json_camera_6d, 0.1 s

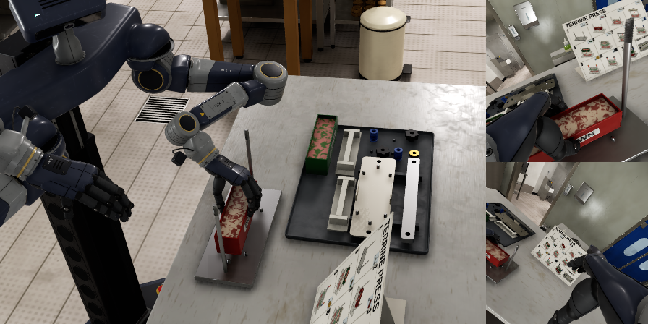R -257 85 1129, 29 75 60, 95 -14 -28, 96, tips 15 -12 123, 21 106 124, 4 106 125, -13 107 122, -28 104 102. L -13 117 1535, 14 93 33, -94 2 33, 52, tips 15 -12 124, 20 -79 126, 4 -79 125, -13 -79 121, -27 -88 110. Base. Camera 1151, -10 -76 -64
{"right": {"position": [-0.257, 0.085, 1.129], "rotation": [0.130, -0.648, 0.751, 0.949, -0.138, -0.284], "gripper": 0.096, "thumb": [0.015, -0.012, 0.123], "index": [0.021, 0.106, 0.124], "middle": [0.004, 0.106, 0.125], "ring": [-0.013, 0.107, 0.122], "little": [-0.028, 0.104, 0.102]}, "left": {"position": [-0.013, 0.117, 1.535], "rotation": [-0.303, 0.362, -0.881, -0.942, 0.024, 0.334], "gripper": 0.052, "thumb": [0.015, -0.012, 0.124], "index": [0.020, -0.079, 0.126], "middle": [0.004, -0.079, 0.125], "ring": [-0.013, -0.079, 0.121], "little": [-0.027, -0.088, 0.110]}, "base": [0.000, 0.000, 0.000]}

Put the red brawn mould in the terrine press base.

{"right": {"position": [-0.258, 0.085, 1.129], "rotation": [0.130, -0.647, 0.751, 0.949, -0.138, -0.284], "gripper": 0.096, "thumb": [0.015, -0.012, 0.123], "index": [0.021, 0.106, 0.124], "middle": [0.004, 0.106, 0.125], "ring": [-0.013, 0.107, 0.122], "little": [-0.028, 0.104, 0.102]}, "left": {"position": [-0.013, 0.115, 1.534], "rotation": [-0.304, 0.363, -0.881, -0.942, 0.023, 0.334], "gripper": 0.037, "thumb": [0.016, -0.050, 0.114], "index": [0.020, -0.058, 0.121], "middle": [0.004, -0.068, 0.123], "ring": [-0.012, -0.074, 0.121], "little": [-0.027, -0.089, 0.110]}, "base": [0.000, 0.000, 0.000]}
